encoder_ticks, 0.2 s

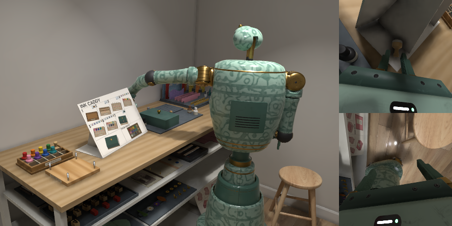R joints 1 -1 -4 101 38 -118 43, 351 -216 691, 0 0 -100, 0 -100 0, 110. L joints 71 83 -109 48 137 -123 25, 124 715 895, -76 -11 -64, -26 95 15, 29. Torso joints 335. Base. Camera -1643 164 1573, 93 15 -32, 16 -99 2
2064,2037,2004,3196,2482,710,2539,110,2855,2988,811,2594,3602,645,2327,29,335,0,0,2048

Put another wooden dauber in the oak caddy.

2064,2037,2004,3196,2482,710,2539,110,2843,2991,809,2590,3600,668,2313,29,335,0,0,2048
